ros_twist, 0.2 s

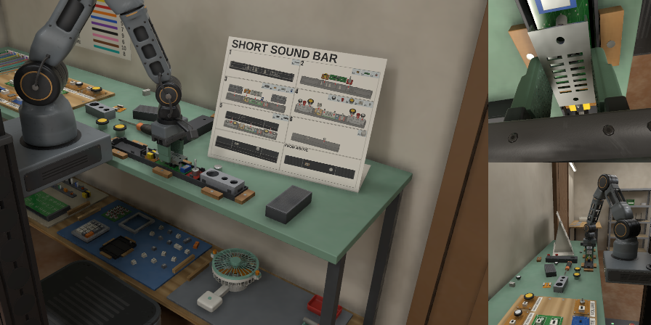R 278 -237 47, -1 0 -100, -100 -3 1, 39. Base. Camera -631 -1153 695, 72 52 -46, 60 -80 4

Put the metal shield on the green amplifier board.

twist: {linear: {x: 0.001, y: -0.001, z: -0.021}, angular: {x: 0.00, y: 0.00, z: 0.00}}
gripper: {position: 0.000}
cmd_vel: {linear: {x: 0.000, y: 0.000}, angular: {z: 0.00}}
